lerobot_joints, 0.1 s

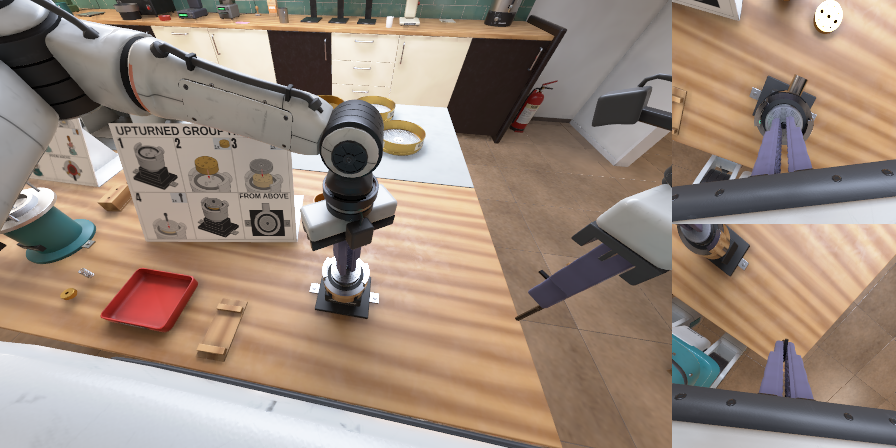R joints 115 62 -88 132 -65 100 -137, 304 -229 244, 1 0 -100, 50 -86 1, 4. L joints 107 19 -104 112 103 -76 121, 361 32 133, -1 -1 -100, 54 -84 0, 9. Torso joints 349. Base. Head 10 50. Camera 146 13 514, 63 11 -77, 17 -98 0
{"right_j1.pos": 114.8, "right_j2.pos": 61.7, "right_j3.pos": -87.5, "right_j4.pos": 132.4, "right_j5.pos": -65.1, "right_j6.pos": 99.7, "right_j7.pos": -137.1, "right_grip.pos": 3, "left_j1.pos": 107.2, "left_j2.pos": 19.4, "left_j3.pos": -104.2, "left_j4.pos": 111.8, "left_j5.pos": 102.6, "left_j6.pos": -76.1, "left_j7.pos": 121.4, "left_grip.pos": 7, "t1.pos": 349.4, "forward.pos": 0.0, "left.pos": 0.0, "turn_left.pos": 0.0, "pan.pos": 10.0, "tilt.pos": 50.1}

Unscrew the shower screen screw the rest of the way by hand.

{"right_j1.pos": 114.7, "right_j2.pos": 61.7, "right_j3.pos": -87.5, "right_j4.pos": 132.4, "right_j5.pos": -65.1, "right_j6.pos": 99.7, "right_j7.pos": -137.1, "right_grip.pos": 0, "left_j1.pos": 108.8, "left_j2.pos": 19.1, "left_j3.pos": -105.7, "left_j4.pos": 112.0, "left_j5.pos": 103.5, "left_j6.pos": -74.5, "left_j7.pos": 150.2, "left_grip.pos": 0, "t1.pos": 349.7, "forward.pos": -0.2, "left.pos": 0.0, "turn_left.pos": 0.0, "pan.pos": 9.9, "tilt.pos": 49.9}
